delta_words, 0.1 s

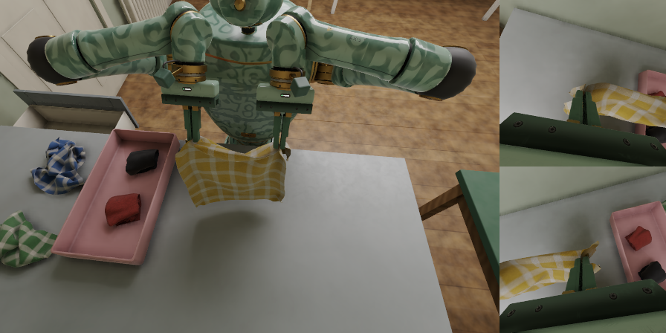R -133 424 336, -6 85 -53, -99 -1 11, 2. L 62 424 315, -5 85 -53, -100 0 10, 4. Base. Camera 764, -1 86 51, 100 1 0

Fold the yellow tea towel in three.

R right 0 close 1 L down 1 tipaway 0 close 2 B480500500
